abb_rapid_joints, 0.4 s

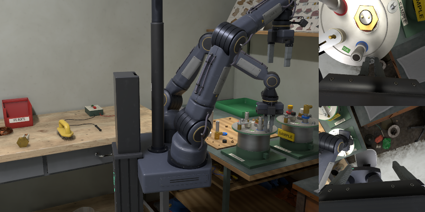R joints -18 17 16 59 -23 114 25, 413 -163 495, 0 0 -100, 0 -100 0, 110. L joints -47 48 -27 85 2 59 100, 477 -12 173, 1 0 -100, 96 -28 1, 12. Torso joints 567. Base. Camera -293 -1360 655, 19 95 -25, 98 -20 -1
T_ROB_R: MoveAbsJ [-17.8,16.8,15.7,59.3,-23.3,114.1,25.5], vmax, fine, tool0;
T_ROB_R: g_MoveTo 110.0;
T_ROB_L: MoveAbsJ [-47.5,48.0,-27.1,85.0,2.0,59.3,99.6], vmax, fine, tool0;
T_ROB_L: g_MoveTo 12.1;
Set_torso [566.6];
Set_base [0.0,0.0,0.0];

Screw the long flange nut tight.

T_ROB_R: MoveAbsJ [-17.8,16.9,15.7,59.2,-23.3,114.2,25.5], vmax, fine, tool0;
T_ROB_L: MoveAbsJ [-38.6,45.9,-13.1,84.6,-9.6,60.2,52.0], vmax, fine, tool0;
T_ROB_L: g_MoveTo 0.1;
Set_base [0.1,0.0,0.0];
